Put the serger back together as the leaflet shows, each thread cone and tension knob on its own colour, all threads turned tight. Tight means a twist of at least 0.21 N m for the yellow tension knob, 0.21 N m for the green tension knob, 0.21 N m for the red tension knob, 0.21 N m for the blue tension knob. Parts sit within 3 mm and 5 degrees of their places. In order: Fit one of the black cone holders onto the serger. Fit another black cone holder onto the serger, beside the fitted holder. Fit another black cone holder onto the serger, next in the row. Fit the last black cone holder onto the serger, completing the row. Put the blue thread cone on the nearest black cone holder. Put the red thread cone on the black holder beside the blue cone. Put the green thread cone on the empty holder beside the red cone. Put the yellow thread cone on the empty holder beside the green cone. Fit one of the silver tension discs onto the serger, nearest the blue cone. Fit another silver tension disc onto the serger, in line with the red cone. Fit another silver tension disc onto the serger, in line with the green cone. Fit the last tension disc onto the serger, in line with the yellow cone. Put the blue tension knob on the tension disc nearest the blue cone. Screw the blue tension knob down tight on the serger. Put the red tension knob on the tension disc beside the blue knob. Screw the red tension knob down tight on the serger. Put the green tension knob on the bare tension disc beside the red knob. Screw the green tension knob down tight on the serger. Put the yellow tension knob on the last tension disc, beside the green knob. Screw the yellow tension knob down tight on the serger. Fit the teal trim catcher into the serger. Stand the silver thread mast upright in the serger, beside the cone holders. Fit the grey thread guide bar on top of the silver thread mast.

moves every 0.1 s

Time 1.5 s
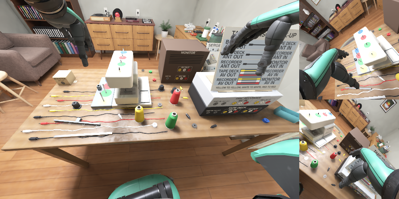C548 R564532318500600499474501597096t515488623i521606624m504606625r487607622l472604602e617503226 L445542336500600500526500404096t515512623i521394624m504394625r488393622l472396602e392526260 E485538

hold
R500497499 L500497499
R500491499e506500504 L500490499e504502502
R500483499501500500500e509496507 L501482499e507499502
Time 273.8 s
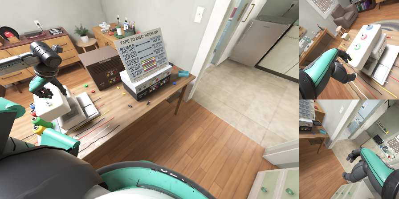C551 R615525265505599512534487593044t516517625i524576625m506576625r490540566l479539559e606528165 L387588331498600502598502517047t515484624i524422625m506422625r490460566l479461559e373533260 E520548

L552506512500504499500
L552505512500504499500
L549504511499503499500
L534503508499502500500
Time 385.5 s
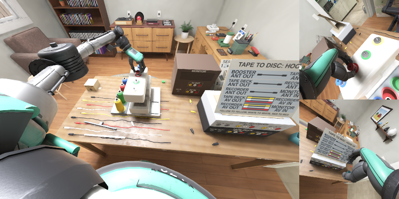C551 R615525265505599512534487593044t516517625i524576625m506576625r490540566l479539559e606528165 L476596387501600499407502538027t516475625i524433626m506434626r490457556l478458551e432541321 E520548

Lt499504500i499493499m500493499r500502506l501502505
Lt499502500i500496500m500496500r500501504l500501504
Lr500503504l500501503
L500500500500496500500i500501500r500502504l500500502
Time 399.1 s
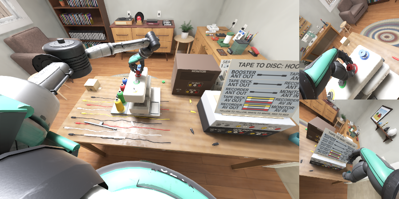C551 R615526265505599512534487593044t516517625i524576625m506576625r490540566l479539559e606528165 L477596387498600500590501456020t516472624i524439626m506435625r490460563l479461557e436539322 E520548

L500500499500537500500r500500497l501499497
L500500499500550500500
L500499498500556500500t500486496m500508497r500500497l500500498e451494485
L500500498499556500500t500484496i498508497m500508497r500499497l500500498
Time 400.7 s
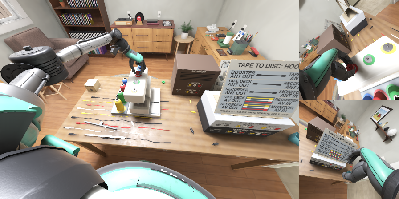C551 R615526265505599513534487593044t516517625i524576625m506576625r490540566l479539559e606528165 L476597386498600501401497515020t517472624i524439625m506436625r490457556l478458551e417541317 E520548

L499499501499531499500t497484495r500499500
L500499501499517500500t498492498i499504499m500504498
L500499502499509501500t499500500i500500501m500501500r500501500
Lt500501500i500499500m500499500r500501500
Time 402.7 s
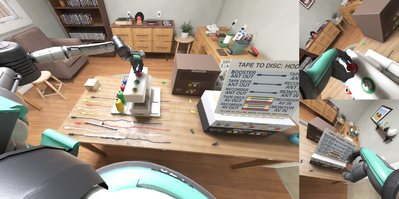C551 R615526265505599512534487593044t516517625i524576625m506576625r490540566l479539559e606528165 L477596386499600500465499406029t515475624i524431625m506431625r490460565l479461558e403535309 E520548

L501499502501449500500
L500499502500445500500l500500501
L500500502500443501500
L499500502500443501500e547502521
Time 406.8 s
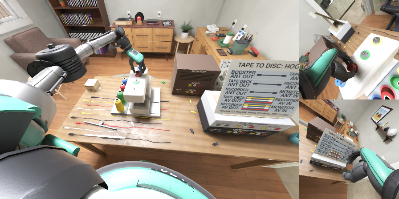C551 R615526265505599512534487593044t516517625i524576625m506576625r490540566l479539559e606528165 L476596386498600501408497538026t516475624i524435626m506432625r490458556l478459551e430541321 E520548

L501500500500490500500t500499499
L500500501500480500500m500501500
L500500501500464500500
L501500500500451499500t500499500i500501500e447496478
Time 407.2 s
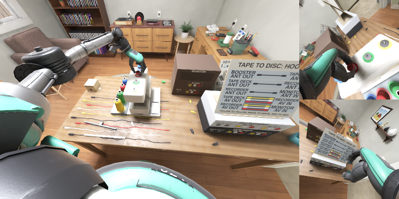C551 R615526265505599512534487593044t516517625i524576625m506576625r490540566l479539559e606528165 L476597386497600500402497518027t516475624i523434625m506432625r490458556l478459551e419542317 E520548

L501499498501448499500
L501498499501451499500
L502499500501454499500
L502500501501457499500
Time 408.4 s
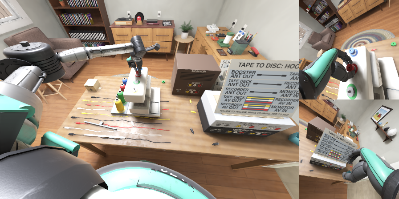C551 R615526265505599512534487593044t516517625i524576625m506576625r490540566l479539559e606528165 L477596387500600500549500413026t516475624i523435625m506432625r490458556l478459551e418538317 E520548

L499500501500444502500t499501500m500501500r500502507l501502506
L499500499499455501500i500503500m500504500r500502510l501502508
L499500498499470501500
L499500498499484501500i500503500m500499500
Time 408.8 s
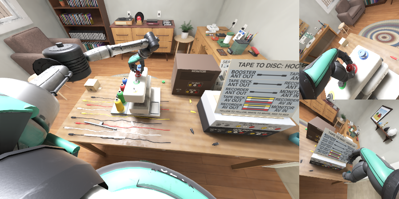C551 R615526265505599512534487593044t516517625i524576625m506576625r490540566l479539559e606528165 L476596388499600501591501459025t515476624i523437625m506434625r490460565l479461559e435541321 E520548

Li500503501m500499500l500500501e507496501
Li500503501
Lt500496499i500501499m500503499
Lt501490498i499503498m500506498r500500497l500500498
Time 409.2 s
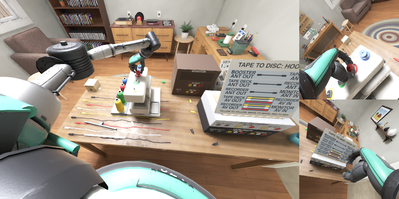C551 R615526265505599513534487593044t516517625i524576625m506576625r490540566l479539559e606528165 L476596387499600500593501464025t515476624i524438626m506433625r490460566l479461559e437540322 E520548

Lt501484496i499506497m500509497l501500497
L500500500500506500500t501490498i499505498m500506498
L500499499500514500500t501492498r500500497l501499497
L500499499500518500500
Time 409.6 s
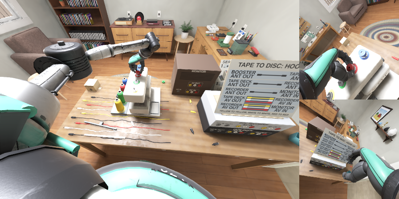C551 R615526265505599512534487593044t516517625i524576625m506576625r490540566l479539559e606528165 L476596387499600500589501455022t516473623i524438625m506434625r490460563l479460556e435540322 E520548

L500499500500518500500r500500497l500500498
L500499500500518501500t499492499r500499497l500500498
L500499499500518501500
L501499499500517500500t498491498m500504499r500499497l500499498
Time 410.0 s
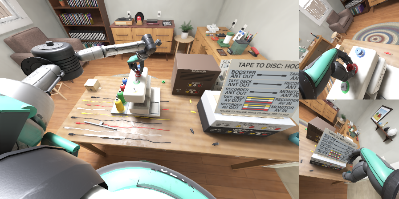C551 R615526265505599512534487593044t516517625i524576625m506576625r490540566l479539559e606528165 L477596387498600500576502436022t516473624i524438625m506435625r490459559l479460554e428540320 E520548

L500500500500517500500t498490498m500505499l500499498
L500500499500518500500t499491498r500499498
L500500499500518500500t500490498m500506498l500499499
L500500499500518500500t500489497i499505499r500499499l500499499
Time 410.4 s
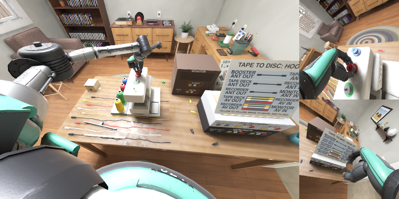C551 R615526265505599512534487593044t516517625i524576625m506576625r490540566l479539559e606528165 L477596387498600500555502416022t515473624i524438625m506434625r490458557l478459552e421539318 E520548

L500500499500518500500t500487496i499506498m499507497r500499499e484495494
L499500500500518500500t499489497
L499500500500517500500t499488497
L499500500500517500500t499486496m500507497r500499500
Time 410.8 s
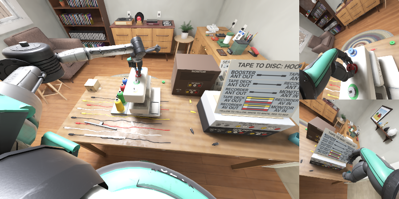C551 R615526265505599513534487593044t516517625i524576625m506576625r490540566l479539559e606528165 L477597387497600501534501406021t515473624i523439625m506435625r490458556l478458551e415538316 E520548

L499499500500518500500
L499499500499518499500
L499499500499518499500
L499499500500517500500
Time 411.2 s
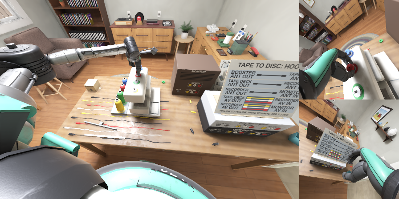C551 R615526265505599512534487593044t516517625i524576625m506576625r490540566l479539559e606528165 L477597386498600500505500400021t515473624i523439625m506435625r490457556l478458551e409538313 E520548

L499499500500517500500
L499500500500518500500
L499500500500518500500
L499499500500518500500
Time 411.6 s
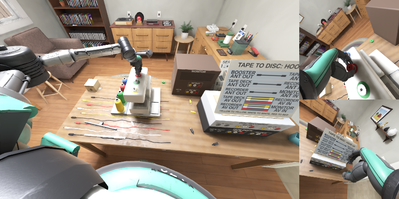C551 R615526265505599513534487593044t516517625i524576625m506576625r490540566l479539559e606528165 L477597386497600501479500402021t515473624i524439625m506435625r490457556l478458551e405538311 E520548

L499499500500518499500e493496496
L499499501499518499500
L498499501499517500500
L499499501500517500500
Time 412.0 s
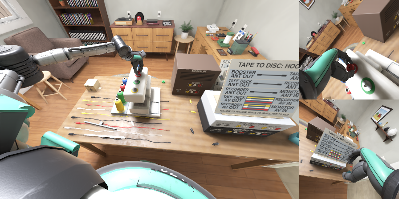C551 R615526265505599512534487593044t516517625i524576625m506576625r490540566l479539559e606528165 L477596386498600500458499409021t515473624i524439625m506435625r490457556l478458551e403537309 E520548

L499499501500518500500
L499499501500518499500
L499499501499518499500
L499499501499518500500
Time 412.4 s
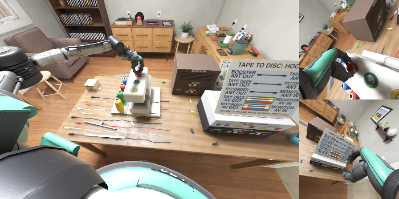C551 R615526265505599513534487593044t516517625i524576625m506576625r490540566l479539559e606528165 L477596386498600501433499425021t515473624i524438625m506435625r490457556l478458551e403538309 E520548

L499500501500518500500
L499500501500518500500
L499499501499518500500
L499499501499518500500t498486496i499505499
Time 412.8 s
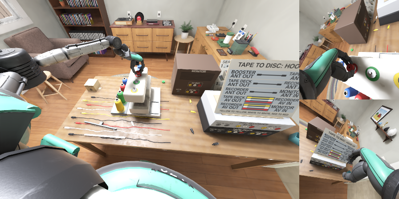C551 R615526265505599513534487593044t516517625i524576625m506576625r490540566l479539559e606528165 L477596386497600501416498445021t515473624i524438625m506435625r490457556l478458551e404539310 E520548

L499499501500518499500e508501506
L499499501500518499500
L499499501499518500500
L500500501499518500500
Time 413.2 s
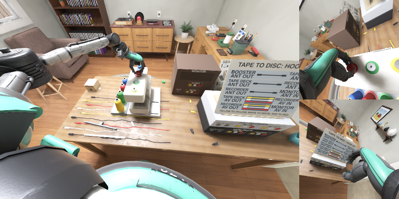C551 R615526265505599513534487593044t516517625i524576625m506576625r490540566l479539559e606528165 L476596386498600501405498469021t515472624i524438625m506435625r490457556l478458551e408540312 E520548

L500500501499518500500
L500499501500518500500
L500499501500518500500
L500499501499518500500
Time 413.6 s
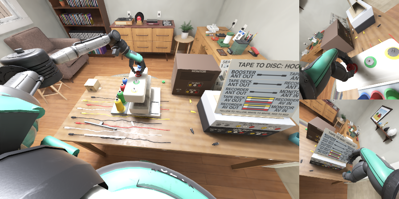C551 R615526265505599513534487593044t516517625i524576625m506576625r490540566l479539559e606528165 L476596386498600501400498495021t515472624i524438625m506435625r490457556l478458551e413542315 E520548

L500499501499518500500
L500499501499518500500
L500499501500518500500t497486496i499506498
L500499501500517500500
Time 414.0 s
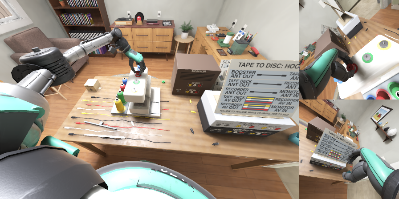C551 R615526265505599513534487593044t516517625i524576625m506576625r490540566l479539559e606528165 L476596386498600501402498521021t515472624i524438625m506435625r490457556l478458551e422542318 E520548

L500499501499516501500t497488497i499505499m500506498
L500499501499512501500t499495499i500502499m500503499
L501499501500507500500t501501500i500499500m500500499
Lt501501500m500499500
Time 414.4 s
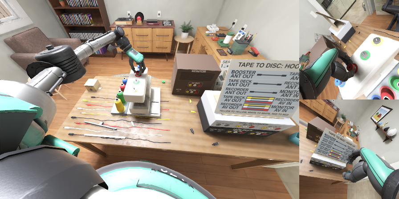C551 R615526265505599513534487593044t516517625i524576625m506576625r490540566l479539559e606528165 L476596386498600501407498537023t516473624i524437625m506434625r490457556l478458551e429542320 E520548

Lt500502500i500498500m500498500
hold
L500500500
hold
L500500500500494501500
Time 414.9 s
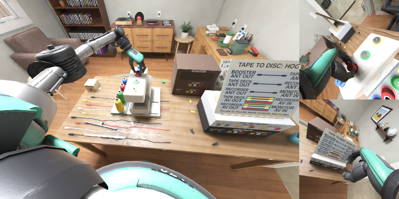C551 R615526265505599512534487593044t516517625i524576625m506576625r490540566l479539559e606528165 L476596386498600501407498538027t516475624i524435625m506432625r490457556l478458551e430542321 E520548

L500500500500485501500t500499500e479498496
L500500500500470500500i500499500r500501501l500500501
L500500500500454499500
L500500499500448499500t500499500r500500501
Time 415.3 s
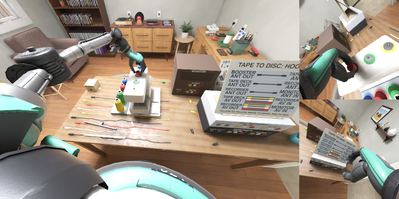C551 R615526265505599512534487593044t516517625i524576625m506576625r490540566l479539559e606528165 L476597386497600500400497497027t516475624i524434625m506432625r490458557l478458552e415542316 E520548

L501499499501450499500e462490481
L502499500501453499500
L502500500501456499500
L502500500501457500500
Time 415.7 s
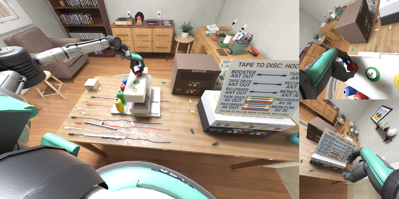C551 R615526265505599512534487593044t516517625i524576625m506576625r490540566l479539559e606528165 L477596386498600499425498434027t515475624i524434625m506432625r490457557l478458552e403538309 E520548

L501500500501456500500
L501499501501453500500
L501499502501450500500
L500499502501446501500i500498500r500501502l501501502
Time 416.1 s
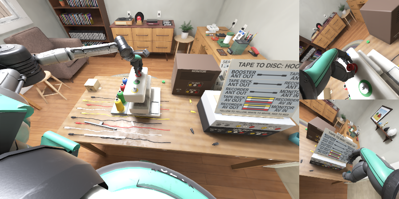C551 R615525265505599512534487593044t516517625i524576625m506576625r490540566l479539559e606528165 L477596386499600499482499402027t515475624i524434625m506432625r490457557l478458552e406537311 E520548

L500500502501443501500
L500500502500443501500l500501501e544503521
L500500502500443501500
L499499501500443501500
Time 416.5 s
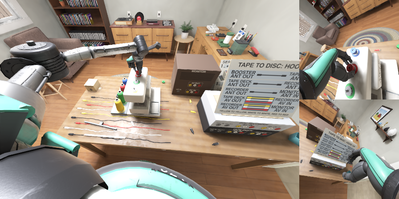C551 R615526265505599513534487593044t516517625i524576625m506576625r490540566l479539559e606528165 L477596387500600500550500413028t515475624i524432625m506432625r490458559l478459553e422539319 E520548

L499500500499449501500t500501500i500505500m501504500r500502507l501502506
L499500499499464501500t500501500e536502507
L499501498499479501500i500505500
L500500498499491501500i500505500m500499500
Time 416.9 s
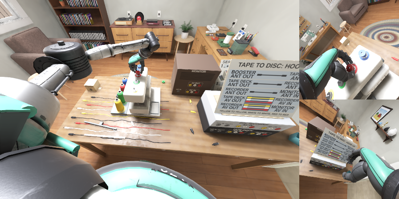C551 R615526265505599512534487593044t516517625i524576625m506576625r490540566l479539559e606528165 L476596387499600501592501462026t515476624i524437625m507434625r490460566l479461559e436540322 E520548

Li500505500
Li500505500
Lt500495499i499502499m499503499
Lt501489498i498505498m499506498r500500497l500499498
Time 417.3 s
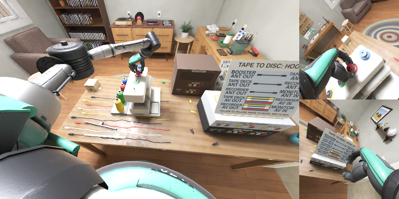C551 R615526265505599512534487593044t516517625i524576625m506576625r490540566l479539559e606528165 L476596387499600500593501464023t515474624i524439626m506433625r490460566l479461559e438540322 E520548

Lt501483496i498508497m499509497l501500497
L500500500500503500500i498509497r500500497l501499497
L500500499500511500500t500491498i499507498m500506498r500500497l501499497
L500500499500524500500r500500497
